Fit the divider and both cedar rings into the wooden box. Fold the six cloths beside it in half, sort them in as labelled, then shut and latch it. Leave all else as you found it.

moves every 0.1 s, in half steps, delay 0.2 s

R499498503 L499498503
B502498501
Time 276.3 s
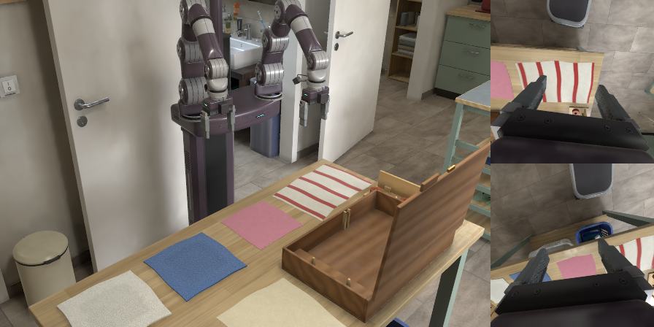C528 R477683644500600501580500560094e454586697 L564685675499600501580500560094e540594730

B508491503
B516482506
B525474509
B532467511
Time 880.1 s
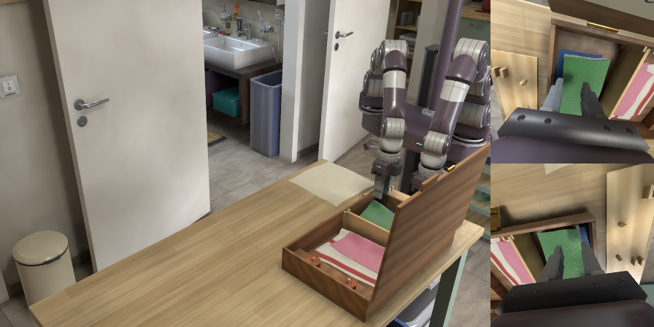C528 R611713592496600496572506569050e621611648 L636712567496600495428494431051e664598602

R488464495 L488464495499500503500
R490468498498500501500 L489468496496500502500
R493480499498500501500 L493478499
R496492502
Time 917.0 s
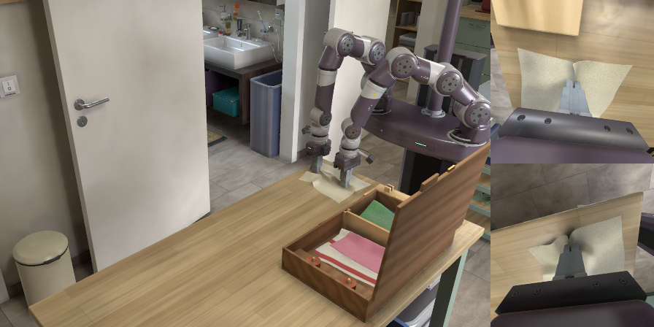C528 R571735671500600499576500565002e584609680 L594734643500600500424500435002e629617643

R501462497499500503500 L503464496498500501500
R501454497496500504500 L501456497496500504500
R503448496494500505500 L501448497494500505500
R502444495495500507500 L501442497494500505500
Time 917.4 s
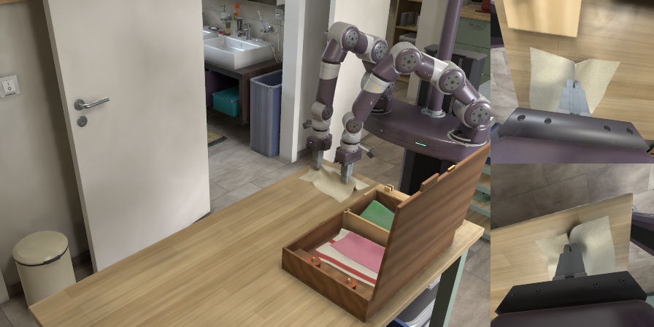C528 R570728670498600499576502565002e588603682 L594728643499600499424498435002e632612643

R502444490496500506500 L498442492496500506500
R499444485496500504500 L497444486496500506500
R496446475494500505500 L496446475492500506500
R494448467493498508500 L495448469490500507500
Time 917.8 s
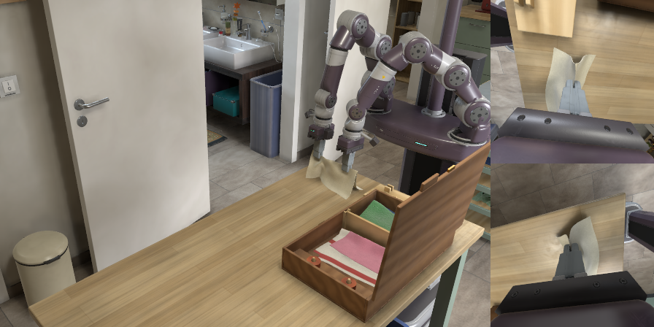C528 R570716669494600495576508565002e597594687 L593716641494600495424493435002e639603643

R494450462491498509500 L493450463490500507500
R492452457491498509500 L492452457490498507500
R491452455493500508500 L491452455490498507500
R490452454493500508500 L491452455490498507500
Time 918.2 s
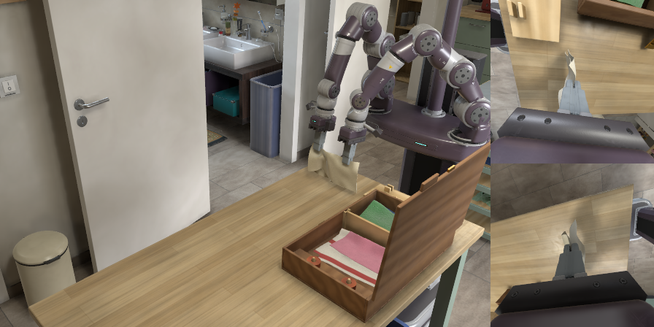C528 R568706661488599489574516565002e604589690 L591705634489599489425484436002e645598641

R491454451491498509500 L492456453490498507500
R492458448492498511500 L493460450490500507500
R493468445493498508500 L493466447489500505500
R493474441494498505500 L493472443491498505500
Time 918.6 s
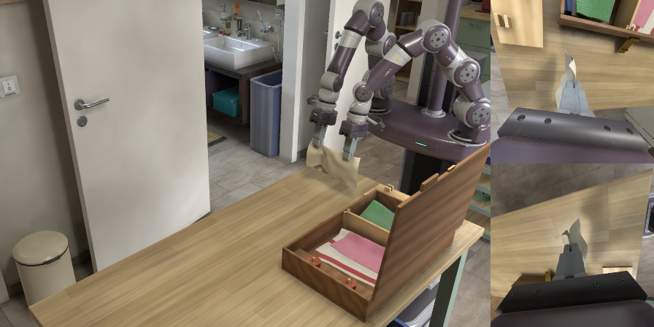C528 R566697650481597484573525564002e609587690 L589696624484597482426476437002e649594638

R492480437494498505500 L495480437494498505500
R493482434494498505500 L496484435494498505500
R494484431494498505500 L496486435491498505500
R495484433495498507500 L496486435491498505500
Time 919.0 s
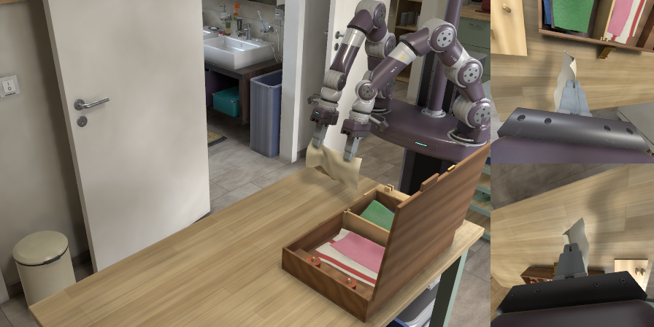C528 R563692637478595480571530564002e609588686 L587692611481596477428471437002e651593634

R496484435493498508500 L496484435491498505500
R495484433492498506500 L496484435491498505500
R493486434494498505500 L496486435494498505500
R493488434494498505500 L495488433494500505500
